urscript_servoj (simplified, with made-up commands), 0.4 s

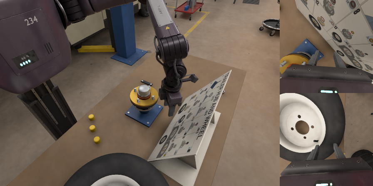R joints 103 54 -116 98 -73 6 -46, 484 -293 151, -1 0 -100, -1 -100 0, 48. L joints 105 39 -123 91 -65 11 5, 520 233 140, 0 -1 -100, 70 -72 1, 49. Torso joints 784. Base. Camera 669 -178 664, -41 57 -71, 83 55 -4
right: servoj([1.7922, 0.9377, -2.0325, 1.7104, -1.2740, 0.0966, -0.8087])
right: rq_move(143)
left: servoj([1.8251, 0.6868, -2.1486, 1.5938, -1.1419, 0.1847, 0.0922])
left: rq_move(142)
set_torso([0.784])
set_base([0.000, 0.000, 0.0000])

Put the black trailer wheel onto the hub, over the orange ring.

right: servoj([1.7340, 0.8198, -2.0588, 1.3922, -1.2297, 0.1785, -0.9968])
right: rq_move(31)
left: servoj([1.8144, 0.3985, -2.0739, 1.4943, -1.1717, 0.2531, -0.0299])
left: rq_move(0)
set_base([0.000, 0.000, -0.0004])
